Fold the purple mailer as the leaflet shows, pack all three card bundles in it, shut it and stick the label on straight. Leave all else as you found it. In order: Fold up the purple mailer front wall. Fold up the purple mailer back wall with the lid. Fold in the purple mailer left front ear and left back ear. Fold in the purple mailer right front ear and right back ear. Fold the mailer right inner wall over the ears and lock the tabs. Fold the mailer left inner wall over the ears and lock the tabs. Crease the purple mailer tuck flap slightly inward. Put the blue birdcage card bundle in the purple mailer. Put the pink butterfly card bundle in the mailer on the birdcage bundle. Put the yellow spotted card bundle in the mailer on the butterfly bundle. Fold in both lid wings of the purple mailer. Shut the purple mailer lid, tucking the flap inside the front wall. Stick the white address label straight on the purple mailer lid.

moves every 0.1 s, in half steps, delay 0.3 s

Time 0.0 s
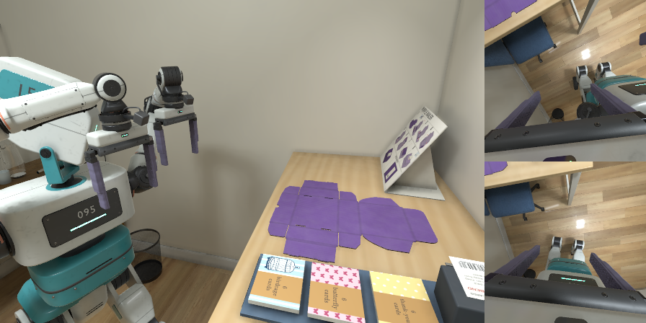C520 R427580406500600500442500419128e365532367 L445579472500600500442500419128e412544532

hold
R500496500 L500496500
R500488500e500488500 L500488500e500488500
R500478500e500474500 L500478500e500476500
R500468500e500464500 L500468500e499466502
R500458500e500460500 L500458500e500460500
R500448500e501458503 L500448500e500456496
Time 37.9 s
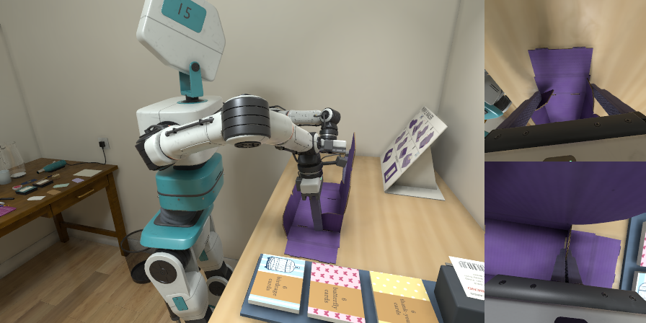C520 R554624427516599494467500406003e503529375 L573618486486589457597504475126e534568570

L504508491501502492500
hold
L504504495
hold
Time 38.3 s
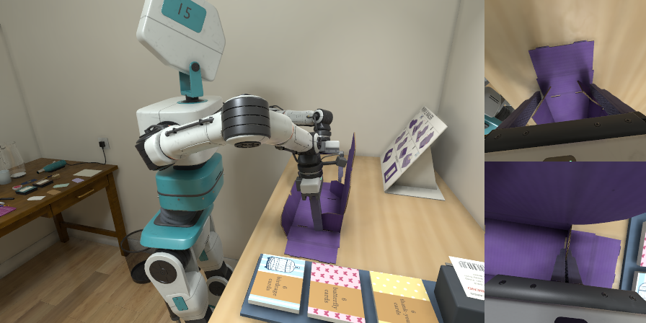C520 R554624427516599494467500406003e503529375 L570619485492591459595494469126e532568573

L503504497500502500500
L503504497500502500490
L503504497499500502490
L503504497499500502490
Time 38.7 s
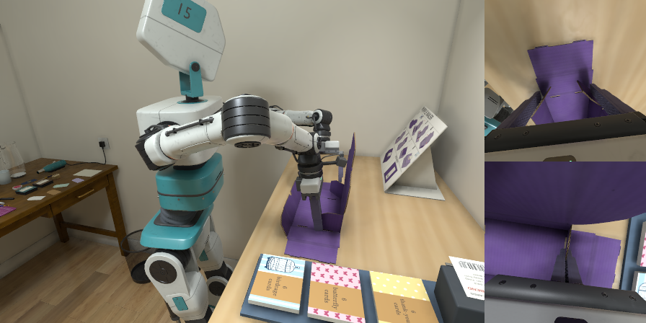C520 R554624427516599494467500406003e503529375 L570619485493591460595494469126e532568573

hold
L505504498500500500490
L505504498500500500490
L504502500501500503485
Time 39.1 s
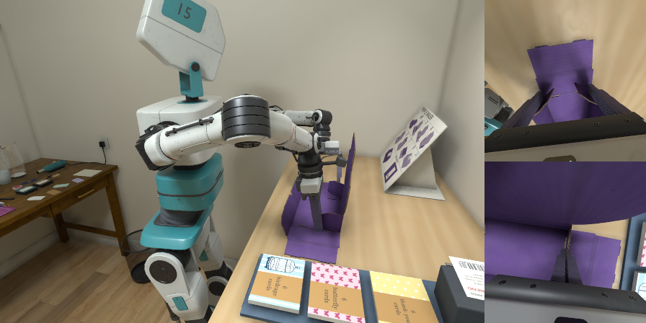C520 R554624427516599494467500406003e503529375 L570619485493591459595493469117e532568573

hold
L502504494500500500500
L498506480504500495500
L493508465510500491500
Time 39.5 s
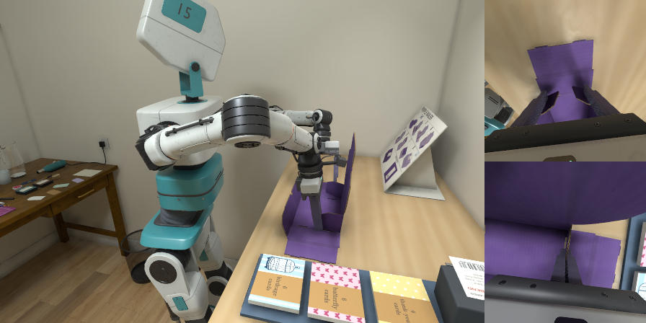C520 R554624427516599494467500406003e503529375 L570619485492591460595494468093e532568573

L489508452513498490500
L486508449513498490505
L485506446512498492500
L485506446511500494508
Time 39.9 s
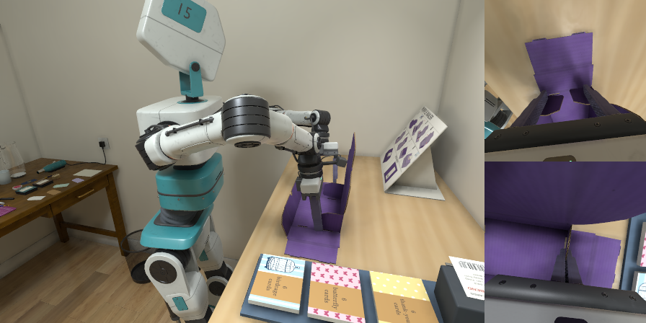C520 R554624427516599494467500406003e503529375 L568620481497593464594491468092e534567570

L487506452510500496500
L491502459510500497482
L499484487509506506500
R507532494 L508466516506514511490
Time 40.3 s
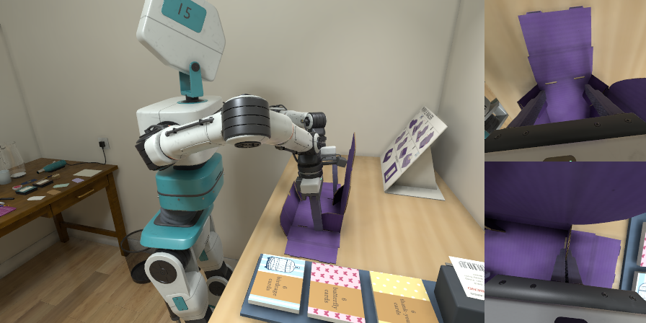C520 R554624427516599494467500406003e503529375 L565620470503596473594488468100e538565560

L512454529506522511465
L511454531509528506490
L508460523509532499490
L506468517509534495460
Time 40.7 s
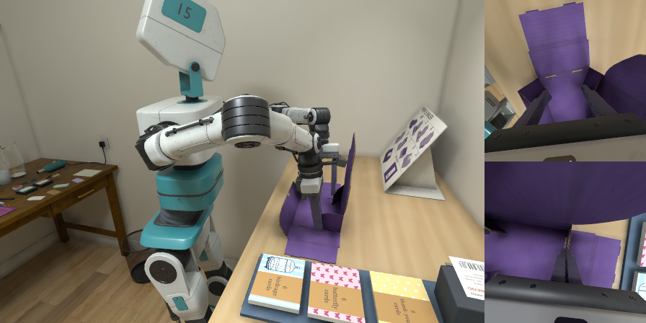C520 R554624427516599494467500406003e503529375 L564615470498598479592494461082e540561553

L507474516507536492474
L507476514506534491468
L506484511507532488500
L507492509509530484500
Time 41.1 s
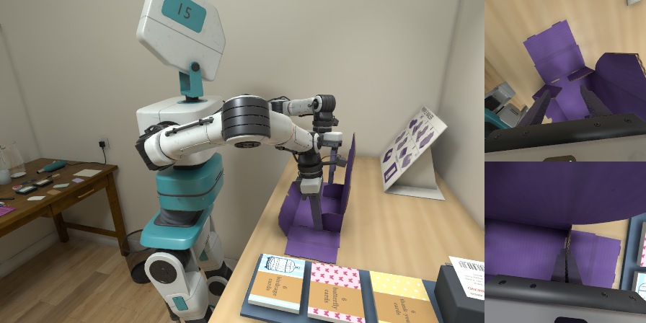C520 R554624427516599494467500406003e503529375 L565605475495599486579495439076e540555552

L507500505508528480500
L507504503507528477500
L507506503507526477500
L507506503506526479500
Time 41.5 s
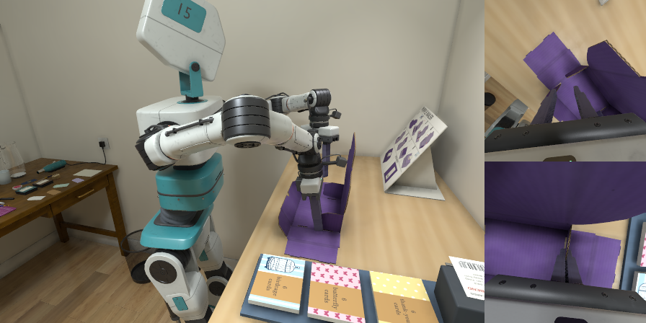C520 R554624427516599494467500406003e503529375 L565602478504600492561491421044e540552552

L506506502506526479500
L506506500507526477497
L506506500507526477497
L506506500505526476500
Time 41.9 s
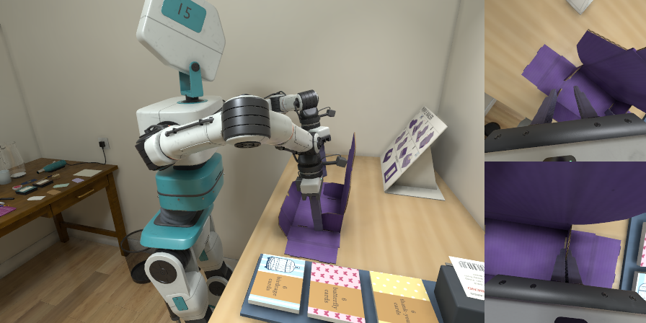C520 R554624427516599494467500406003e503529375 L565602479520598494541486410044e540550555

L506504500505528476500
L506504500507526477500
L506504500506526479500
L506506500506526479500
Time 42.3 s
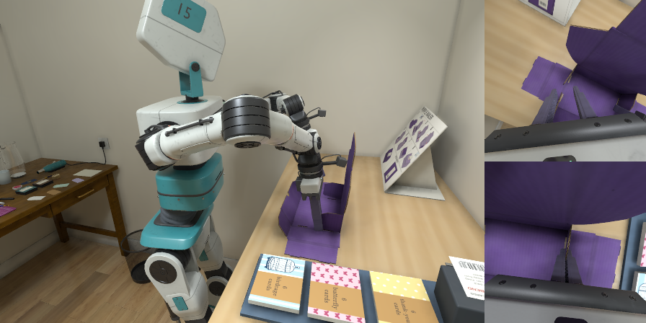C520 R554624427516599494467500406003e503529375 L566603479537592493519485403041e539549558

L506504500507526477500
L504504500507526477500
L505504498507526477500
L505504498506526479500
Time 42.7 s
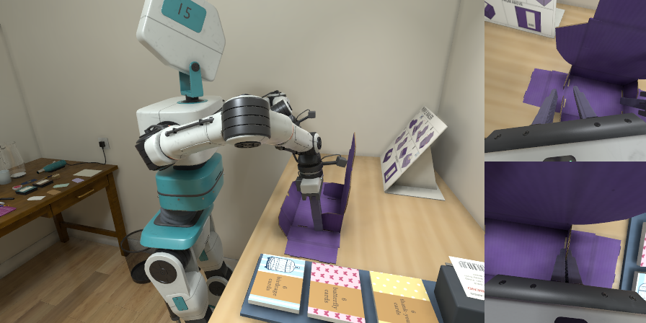C520 R554624427516599494467500406003e503529375 L566603479550586489499488401041e538549561

L503504499506526479500
L503504499506522481500
L505504498503514488500
L505504498
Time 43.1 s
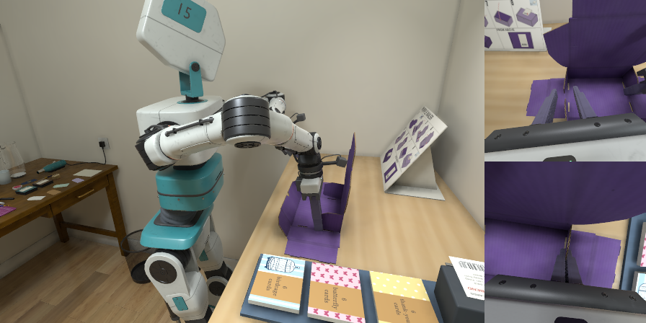C520 R554624427516599494467500406003e503529375 L566603479563575481475496403041e537550566

hold
hold
L510522497497500497500
L515540495495500491496
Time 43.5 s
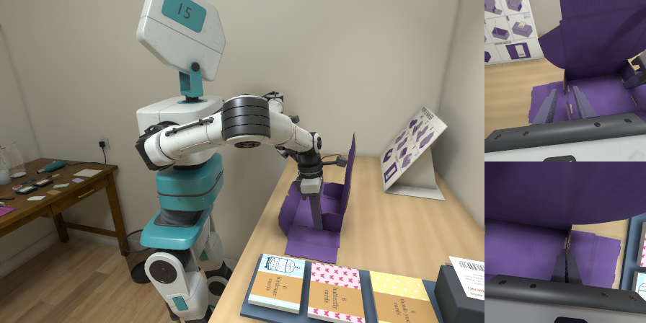C520 R554624427516599494467500406003e503529375 L566603480567570476466500406041e535550569

L516546493497500490500
L517542490499500493500
L520534487498500495500
L522524487498500499496
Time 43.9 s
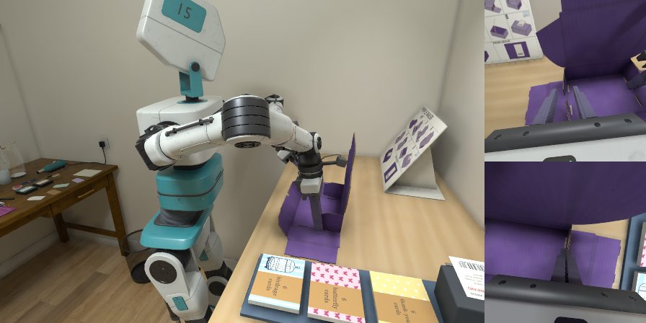C520 R554624427516599494467500406003e503529375 L567608479570567475467500406041e535554569

L515514491500500500496
L509508495502500501496
L505504498499500502496
L504502500499500502496
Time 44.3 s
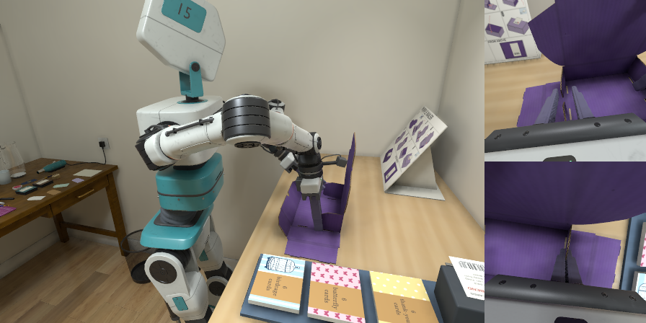C520 R554624427516599494467500406003e503529375 L571614477572564474467500406033e536559567

L504504500500500500496
L503504497500500500496
L503504497502500501496
L504504500502500501496
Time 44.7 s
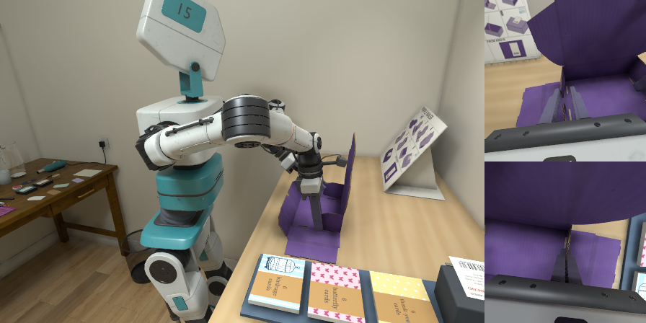C520 R554624427516599494467500406003e503529375 L571614477572564474467500406025e536559567

L504504500499500502496
L504504500499500502496
L505502498500500500496
L505502498500500500496
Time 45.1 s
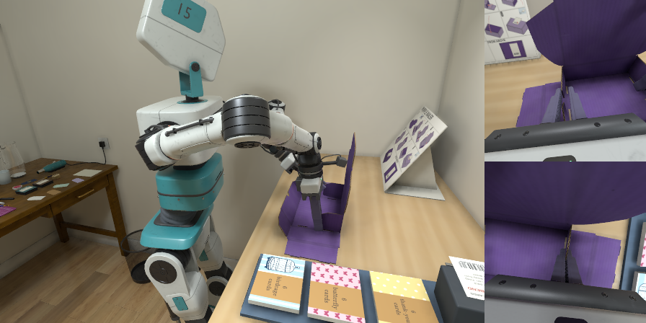C520 R554624427516599495467500406003e503529375 L571614477572564474467500406017e536559566

hold
L505504498500500500497
hold
L503504499501500503497
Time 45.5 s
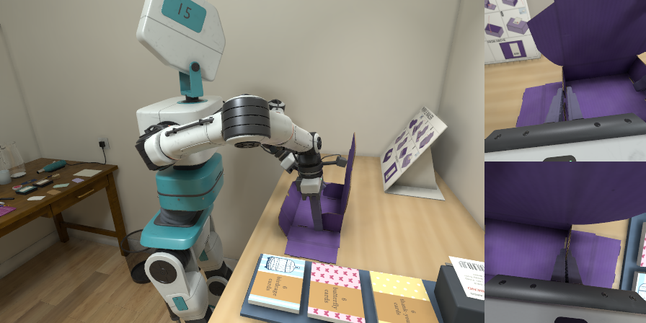C520 R554624427516599494467500406003e503529375 L571614477572564474467500406010e536559567

hold
L505506498
L510512496
L517520494
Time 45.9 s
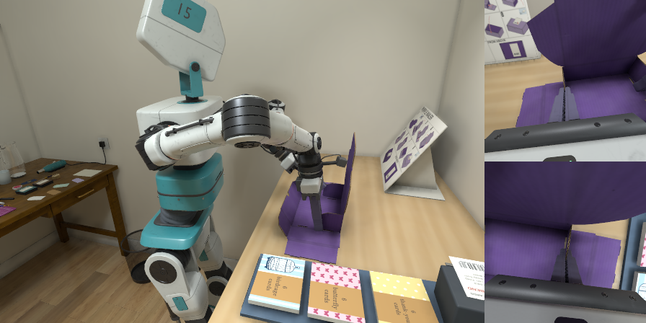C520 R554624427516599495467500406003e503529375 L571614477572564474467500406002e536559567

L525528493501500503506
L528536494
L529542492
L527542492
L522538494
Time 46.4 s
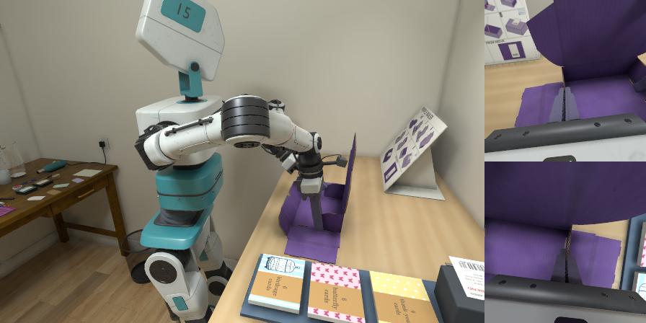C520 R554624427516599495466500406003e503529375 L572614476573564474466499406003e536559566

L517532494501498498506
L512526496
hold
R504532495500500500500
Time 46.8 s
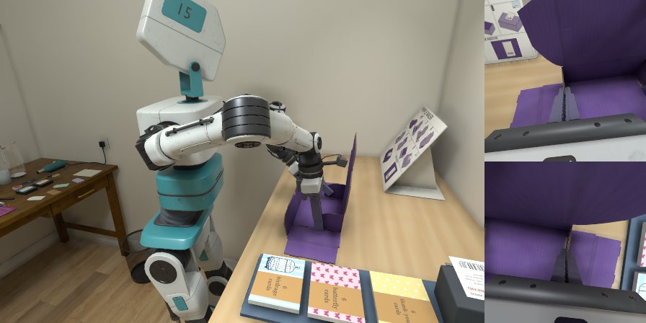C520 R554624427516598494466500406003e503529375 L577619474571565473466499406003e537561565

hold
R504530495 L502514501502498501490
R504518500500496500500 L497514507502496501500
R507506505500492500500 L493514517502492501500e501500498
R507504516500488500500 L485514531502486501500
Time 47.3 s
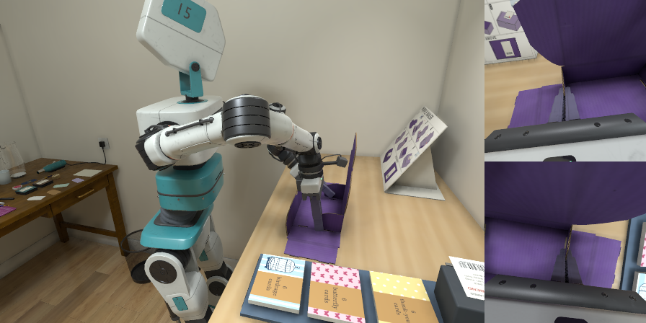C520 R554624427516598494466500406003e503529375 L578621474572564473466499406003e537562565

R505504526500484500500 L476514542502482501500
R504504532500482500500 L474514548501482503500
R504504532501484498500 L476514544501482503500
R504504523501486498500 L481514536501486503500
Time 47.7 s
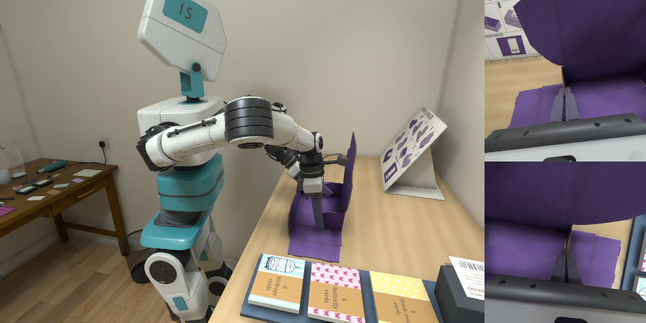C520 R555624429516599495472500404003e503529375 L576621477574564478472500404003e537562565

R503504519501490498500 L488514525501490503500
R503504510500494500500 L493522517
L496530509
R500500504 L497536507
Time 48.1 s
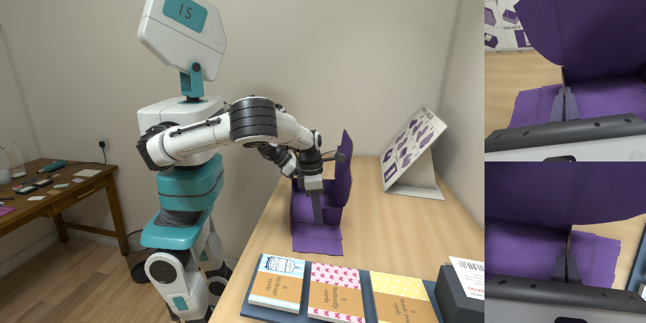C520 R556624434517599497482500402003e505530378 L571621484576564486482499402003e536563566

R500496504500500500523 L497544507
hold
L496540509
R503498503
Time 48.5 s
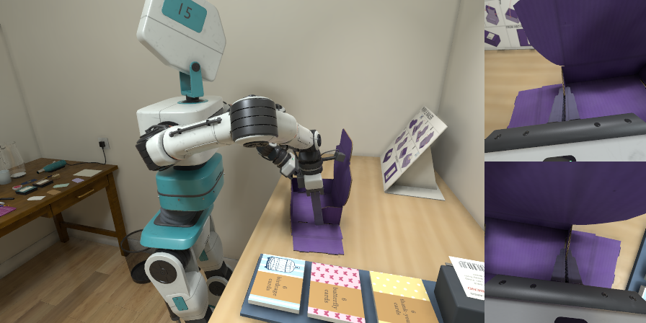C520 R556624434517598497484500401003e506530379 L571621485576563486483499402003e536564567

hold
hold
R504496502
R502474501
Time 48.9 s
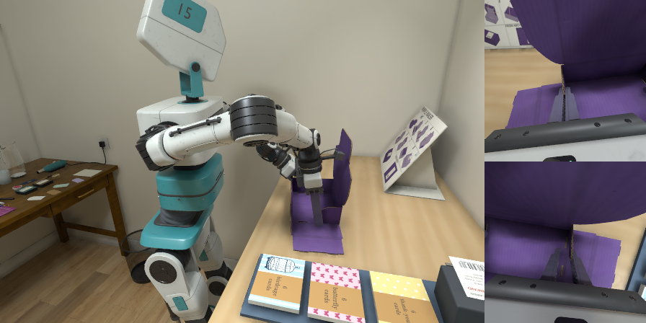C520 R556623435517598497484500401026e506529379 L571622485576563486483499401003e536565567

R503448499e486470498
R503430499502502501500
R501424498501506503508
R495444496504518506500
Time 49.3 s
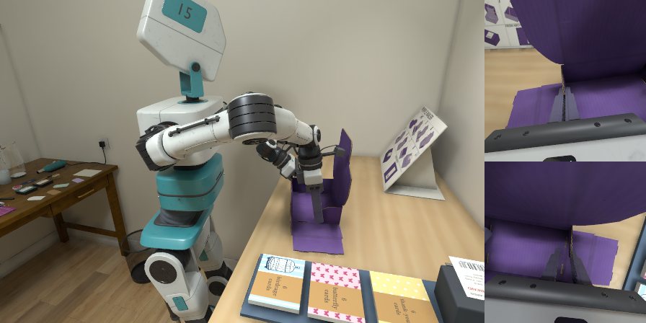C520 R556620435517598497484500401026e505528378 L571622485576563486483499401002e536565566

R492470493510528508516
R491490490511532509500
R491500490510534508507
R490502492509534510500
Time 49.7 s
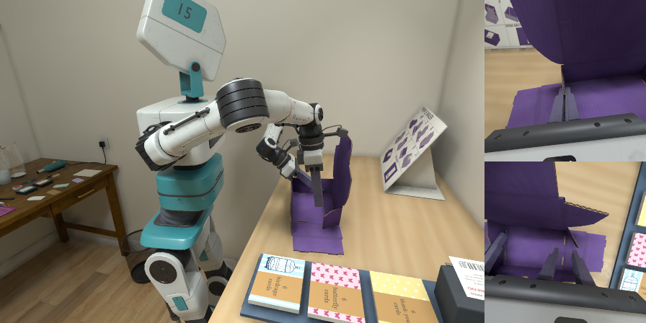C520 R554605434515599499474503403041e501522377 L571622485576563486483499401002e536565566

R490502492509532510507e489498489
R490502492511532509500
R490502492511534509507
R490502492510534508500
